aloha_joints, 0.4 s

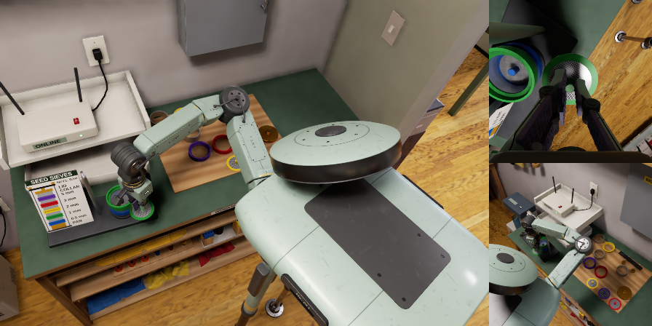R joints 22 110 -78 118 -66 91 -7, 529 266 943, 0 -1 -100, -96 -27 0, 10. Torso joints 618. Base. Camera -50 462 1975, 40 -44 -80, -64 -76 11
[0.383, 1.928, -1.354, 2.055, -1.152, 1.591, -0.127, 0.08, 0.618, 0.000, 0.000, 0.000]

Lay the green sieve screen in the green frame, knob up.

[0.290, 1.913, -1.422, 1.802, -1.204, 1.628, -0.294, 0.06, 0.618, 0.000, 0.000, 0.000]
